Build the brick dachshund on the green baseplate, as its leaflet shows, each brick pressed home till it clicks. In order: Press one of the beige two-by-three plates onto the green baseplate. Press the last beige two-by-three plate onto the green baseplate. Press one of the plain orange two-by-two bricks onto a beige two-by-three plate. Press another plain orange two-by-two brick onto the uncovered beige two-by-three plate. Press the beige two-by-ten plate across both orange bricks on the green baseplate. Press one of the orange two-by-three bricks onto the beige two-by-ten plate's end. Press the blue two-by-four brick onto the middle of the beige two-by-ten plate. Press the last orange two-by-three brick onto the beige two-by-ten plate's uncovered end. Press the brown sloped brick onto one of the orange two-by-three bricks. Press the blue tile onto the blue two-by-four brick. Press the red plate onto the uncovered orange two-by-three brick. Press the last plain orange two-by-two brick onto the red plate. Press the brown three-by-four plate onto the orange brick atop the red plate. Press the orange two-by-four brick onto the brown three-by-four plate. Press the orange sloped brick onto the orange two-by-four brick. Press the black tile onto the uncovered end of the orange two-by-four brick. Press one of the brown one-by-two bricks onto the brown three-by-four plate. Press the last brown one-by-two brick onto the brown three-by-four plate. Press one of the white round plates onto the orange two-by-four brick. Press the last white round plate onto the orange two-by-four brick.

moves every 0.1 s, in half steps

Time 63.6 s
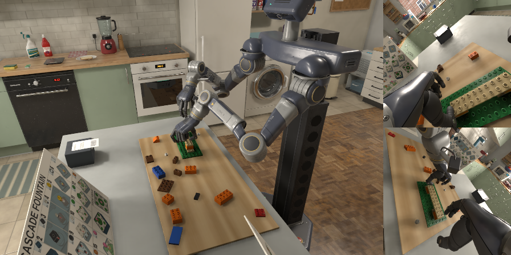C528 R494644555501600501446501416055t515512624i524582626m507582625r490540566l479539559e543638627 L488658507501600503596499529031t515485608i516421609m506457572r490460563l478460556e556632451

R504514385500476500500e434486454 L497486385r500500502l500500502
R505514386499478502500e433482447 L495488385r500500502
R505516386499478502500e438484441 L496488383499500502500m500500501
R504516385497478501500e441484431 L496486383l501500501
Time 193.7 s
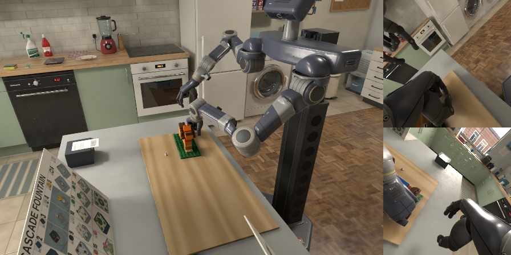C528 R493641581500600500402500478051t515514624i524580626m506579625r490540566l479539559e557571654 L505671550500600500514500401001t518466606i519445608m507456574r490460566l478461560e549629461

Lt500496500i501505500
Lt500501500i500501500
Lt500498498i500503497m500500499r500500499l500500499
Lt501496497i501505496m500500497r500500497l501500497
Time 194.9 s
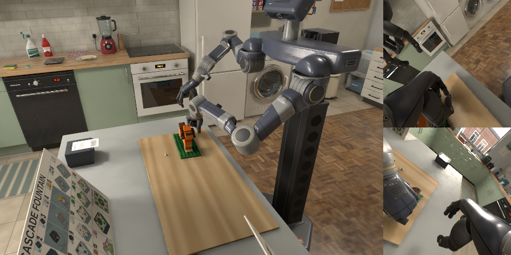C528 R493641581500600500402500478051t515514624i524580626m506579625r490540566l479539559e557571654 L505667550500600500514500401000t518465606i519446608m507456566r490460558l479460553e549628460

Lm500500497r500499498l500499498
hold
L502488496500496500500
L502468496500492500500m500499498r499499499l500499499
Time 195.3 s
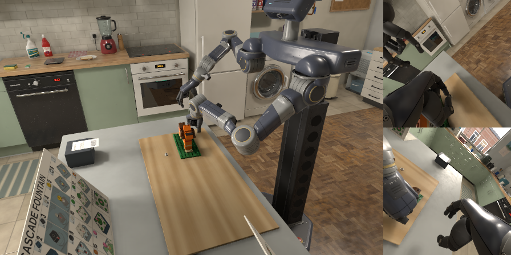C528 R493641581500600500402500478051t515514624i524580626m506579625r490540566l479539559e557571654 L505666550500600500515500401000t518465606i519446608m507456564r490459557l478459551e549628460

L499442493500484500500e490474486
L497422485500474500500e486466479
L492412469500460500500r500498499e492466471
L485410451500444500500e498468465
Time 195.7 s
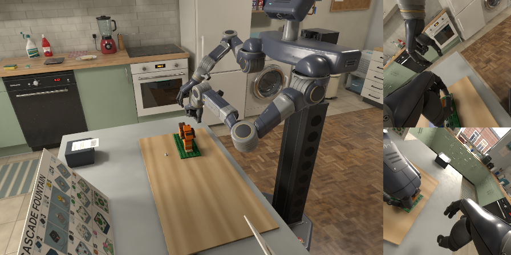C528 R493641581500600500402500478051t515514624i524580626m506579625r490540566l479539559e557571654 L503649545500600500539500408000t518466606i519446608m507455562r490457556l478458551e546622456

L479420437500432500500e502468462
L477440432500424500500
L476458429500422500500
L474472428500422500500
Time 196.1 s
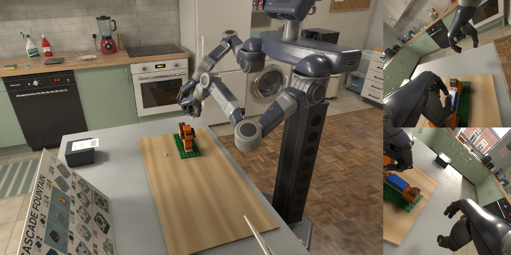C528 R493641581500600500402500478051t515514624i524580626m506579625r490540566l479539559e557571654 L498637530499600500583501444000t518466606i519446608m507455562r490457556l478458551e547616449

L474482428500424500500e501484485
L474488428498424499500
L476492429498424499500
L478498434500428500500
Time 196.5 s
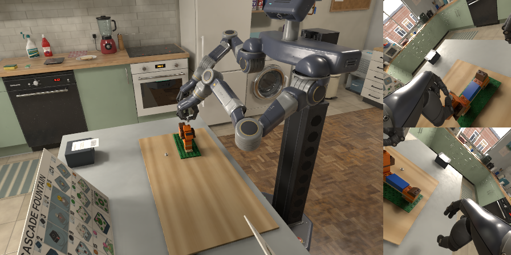C528 R493641581500600500402500478051t515514624i524580626m506579625r490540566l479539559e557571654 L492634516500600500600500491000t518466606i519446608m507455562r490457556l478458551e547614447

L480510442500438500500
L486522454500450500500
L492528469498466499500e500506504
L497528485498482499500e502506501
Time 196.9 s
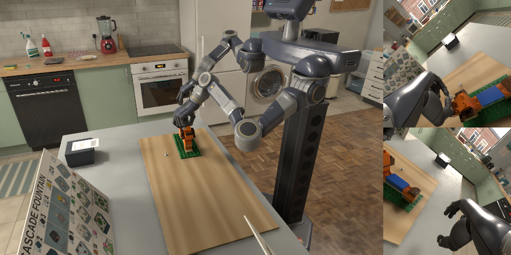C528 R493641581500600500402500478051t515514624i524580626m506579625r490540566l479539559e557571654 L489638506500600500596500528000t518466606i519446608m507455562r490457556l478458551e547615448

L500520496
hold
L503502499500500500500
hold
hold
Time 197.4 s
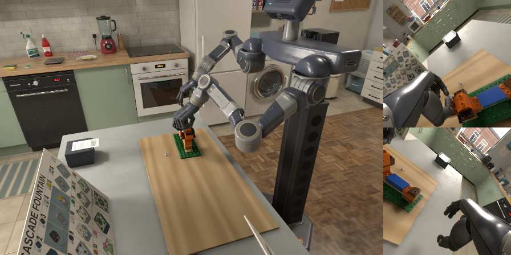C528 R493641581500600500402500478051t515514624i524580626m506579625r490540566l479539559e557571654 L488641506500600500595500531000t518466606i519446608m507455562r490457556l478458551e548616448

hold
hold
L504498497
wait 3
L503502499
L504506500
